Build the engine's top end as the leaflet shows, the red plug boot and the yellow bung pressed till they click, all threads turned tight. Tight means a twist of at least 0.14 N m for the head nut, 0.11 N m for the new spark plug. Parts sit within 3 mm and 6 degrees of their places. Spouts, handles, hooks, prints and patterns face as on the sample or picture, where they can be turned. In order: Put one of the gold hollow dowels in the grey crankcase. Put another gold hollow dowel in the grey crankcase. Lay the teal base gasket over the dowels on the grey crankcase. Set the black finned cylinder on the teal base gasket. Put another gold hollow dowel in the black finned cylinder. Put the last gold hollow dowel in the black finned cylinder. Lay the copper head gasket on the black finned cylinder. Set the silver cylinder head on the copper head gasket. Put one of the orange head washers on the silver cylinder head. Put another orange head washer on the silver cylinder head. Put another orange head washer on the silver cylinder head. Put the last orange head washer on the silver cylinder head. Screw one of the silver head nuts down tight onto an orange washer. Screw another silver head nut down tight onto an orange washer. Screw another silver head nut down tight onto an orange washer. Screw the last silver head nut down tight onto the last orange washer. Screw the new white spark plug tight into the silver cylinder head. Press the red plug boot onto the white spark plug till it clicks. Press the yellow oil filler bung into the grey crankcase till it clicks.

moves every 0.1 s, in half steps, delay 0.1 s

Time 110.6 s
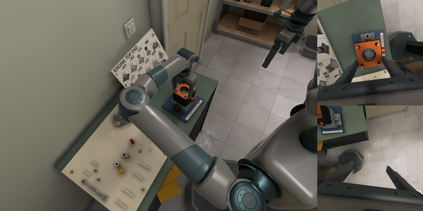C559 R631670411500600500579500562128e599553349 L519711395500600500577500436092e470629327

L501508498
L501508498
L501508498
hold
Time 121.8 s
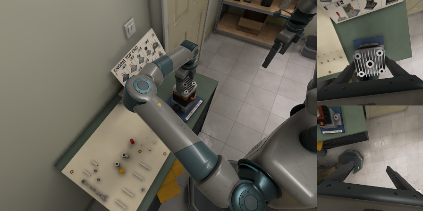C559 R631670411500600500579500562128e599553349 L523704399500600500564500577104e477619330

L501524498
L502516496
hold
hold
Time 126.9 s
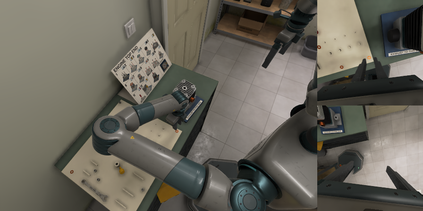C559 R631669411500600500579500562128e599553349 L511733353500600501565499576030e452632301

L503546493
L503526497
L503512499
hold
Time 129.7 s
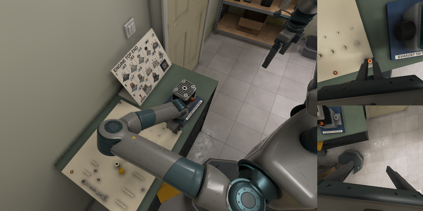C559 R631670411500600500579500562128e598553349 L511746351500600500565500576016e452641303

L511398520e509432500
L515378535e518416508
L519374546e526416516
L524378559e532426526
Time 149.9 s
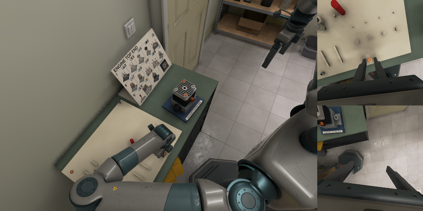C559 R631669411500600500579500562128e598554349 L492743318500600500565500576029e441643258

L503516499
L503520499
L503518499
hold
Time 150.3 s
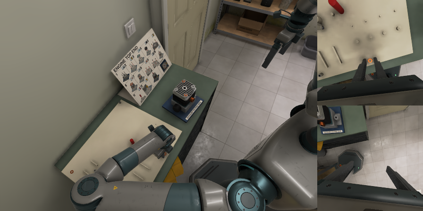C559 R631669411500600500579500562128e598554349 L492746318500600500565500576029e441645259

hold
hold
hold
L503502499500500500471
hold
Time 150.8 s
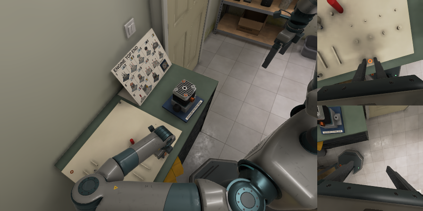C559 R631669411500600500579500562128e598554349 L492746318500600500565500576025e441646259

hold
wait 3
L504486500
L506468505
L515440524
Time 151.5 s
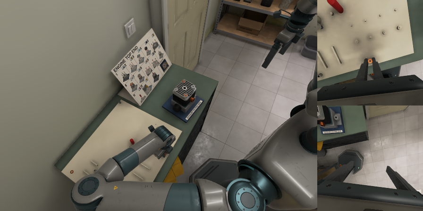C559 R631669411500600500579500562128e598554349 L492745318500600500565500576017e441645259

L525422546e506446551
L539412568
L545412584
L551418591
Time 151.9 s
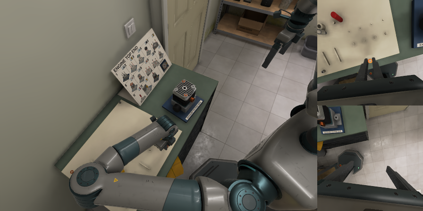C559 R631669411500600500579500562128e598553349 L497732327500600500565500576017e442638266

L551422596e531446606
L553424596e536444604
L555424597e540446600
L555424597e545450595
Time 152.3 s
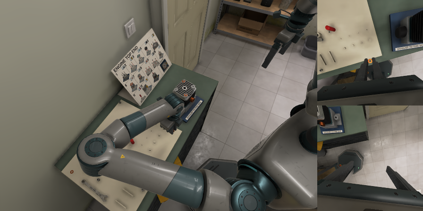C559 R631669411500600500579500562128e598553349 L505719343500600500565500576017e447628284

L555426597e547456590
L554428599e554458590
L555432602
L555434602
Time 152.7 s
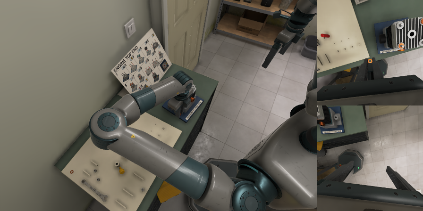C559 R631670411500600500579500562128e598553349 L515706361500600499565500576017e456619301

L557440603
L558446605
L559456608
L558472610
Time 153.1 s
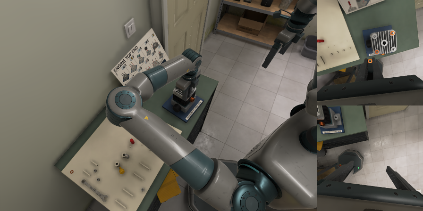C559 R631669411500600500579500562128e598553349 L524696379500600499565501576017e467614316

L556490604
L549508590
L537524569
L521534540
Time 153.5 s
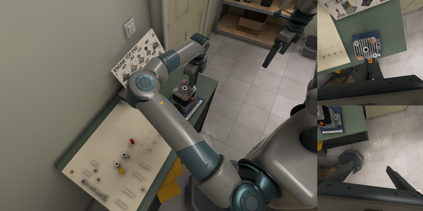C559 R631670411500600500579500562128e598553349 L534695397500600499565501576017e480615331

L508536517
L502526501
hold
hold
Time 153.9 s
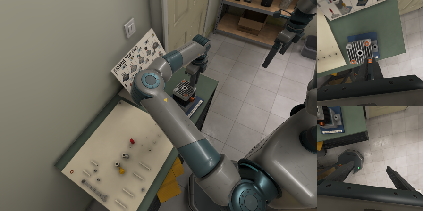C559 R631670411500600500579500562128e599553349 L536700401500600500565500576017e483619336

hold
hold
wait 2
L498498495
hold
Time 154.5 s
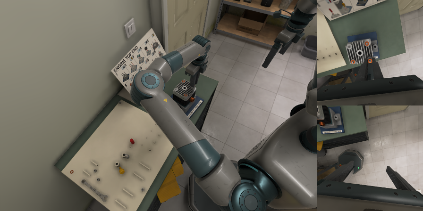C559 R631670411500600500579500562128e599553349 L536700401500600500565500576017e483619336

hold
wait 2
L499504497
L501510498e500502500
L501516498
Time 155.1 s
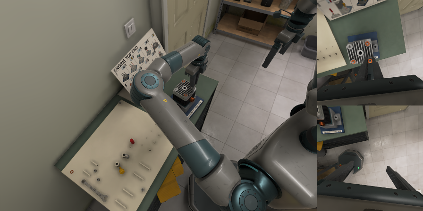C559 R631670411500600500579500562128e599553349 L535701401500600500565500576017e483619336

L501514498
L501510498
hold
hold
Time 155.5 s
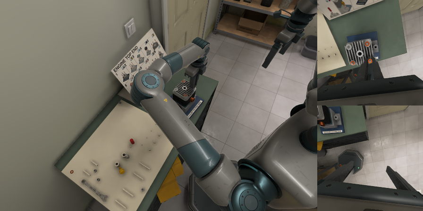C559 R631670411500600500579500562128e599553349 L535703401500600500565500576017e483620336

hold
L502500496
L502504496
L499508497
L499508497
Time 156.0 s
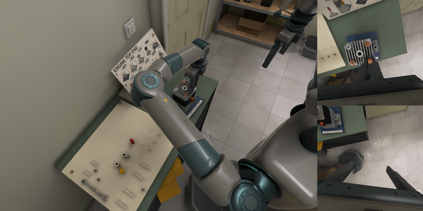C559 R631670411500600500579500562128e599553349 L535704401500600500565500576017e483620336

hold
hold
hold
L501500498500500500513
hold
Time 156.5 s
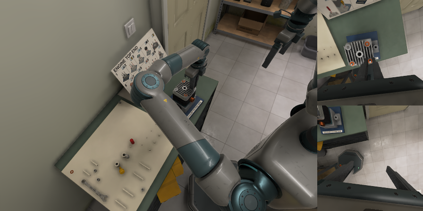C559 R631670411500600500579500562128e599553349 L535705401500600500565500576017e483621336

hold
hold
L502492496
L502480496
L499456497
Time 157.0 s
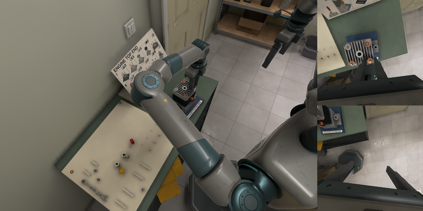C559 R631670411500600500579500562128e599553349 L535705401500600500565500576030e483621336

L499426497
L501402498
L502392496
L502404496
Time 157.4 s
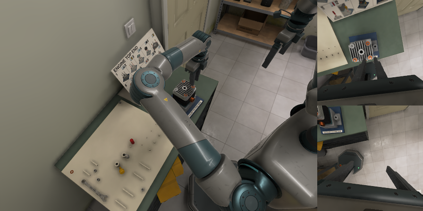C559 R631670411500600500579500562128e599553349 L535692401500600500565500576030e483615335

L499426497
L499454497
hold
L501492498
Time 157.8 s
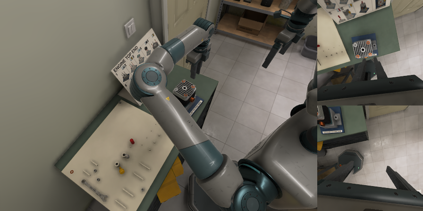C559 R631670411500600500579500562128e599553349 L535680401500600500565500576030e485608332

hold
hold
hold
L498486495
L489476491
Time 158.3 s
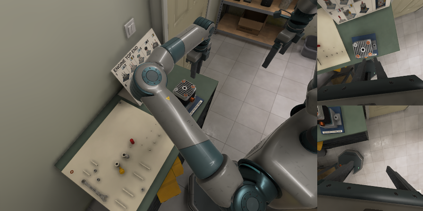C559 R631670411500600500579500562128e599553349 L535679401500600500565500576030e485608332

L463474475500504500500
L435486455500506500500
L407504438500508500500
L394520430500508500500
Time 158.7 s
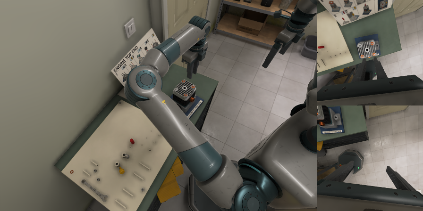C559 R631670411500600500579500562128e599553349 L528676397500600500567500574030e481606328

L386532426500510500500
L386536426500510500500e421530414
L388538427500510500500e426532412
L390538428500510500500e433534410
